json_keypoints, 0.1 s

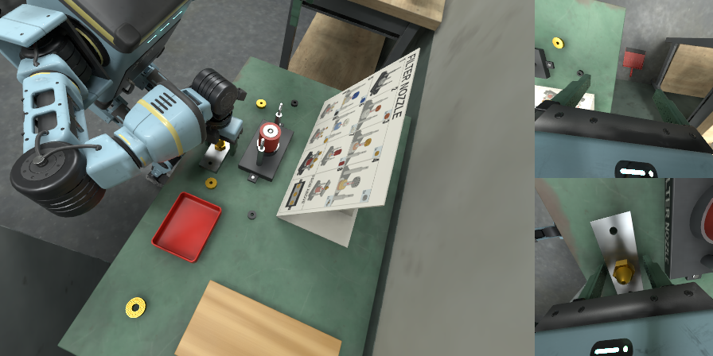R 446 -181 16, 0 0 -100, 100 5 0, 65. L 487 221 197, 0 0 -100, 0 100 0, 110. Base. Camera 674 -513 650, -10 43 -90, 90 43 10
{"right": {"points": [446.3, -181.6, 136.1, 403.6, -183.4, 16.2, 488.3, -179.2, 16.0]}, "left": {"points": [487.1, 220.8, 316.7, 487.1, 285.8, 196.7, 487.3, 155.8, 196.8]}, "base": [0.0, 0.0, 0.000]}

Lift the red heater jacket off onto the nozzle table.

{"right": {"points": [445.7, -181.3, 138.8, 403.0, -183.2, 18.9, 487.7, -179.0, 18.7]}}
